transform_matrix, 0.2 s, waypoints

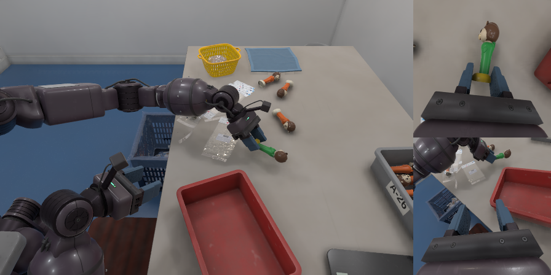R 699 72 167, 60 69 -41, 75 -66 0, 52. L 990 309 54, 59 -41 -70, -57 -82 0, 35. Camera 856 -270 655, -3 71 -71, 100 3 -2
right matrix: 0.268 0.752 0.602 0.699 0.309 -0.659 0.685 0.072 0.912 0.003 -0.409 0.167; gripper: 0.052
left matrix: 0.568 -0.573 0.590 0.990 -0.401 -0.819 -0.410 0.309 0.719 -0.003 -0.695 0.054; gripper: 0.035

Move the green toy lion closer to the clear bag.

right matrix: 0.265 0.756 0.599 0.699 0.311 -0.655 0.689 0.071 0.913 0.004 -0.409 0.167
left matrix: 0.653 -0.362 0.665 0.915 -0.254 -0.932 -0.259 0.284 0.714 0.000 -0.700 0.066; gripper: 0.029
